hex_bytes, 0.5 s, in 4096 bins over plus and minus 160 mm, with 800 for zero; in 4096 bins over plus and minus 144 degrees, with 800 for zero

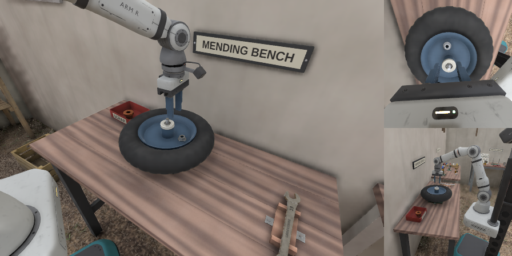R -46 299 524, 0 100 0, -45 0 -90, 41. Base. Camera 507, 2 58 82, 100 -4 0

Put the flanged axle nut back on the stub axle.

9357F8A838008007FDA1C800800800
